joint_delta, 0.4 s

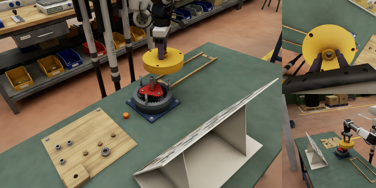R joints -45 109 69 132 62 93 56, 528 -144 214, 0 1 -100, 54 -84 0, 44. Torso joints 650. Base. Camera 1041 -650 591, -63 46 -63, 64 76 -8

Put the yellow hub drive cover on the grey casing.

R634512557430531481450488 B500500500
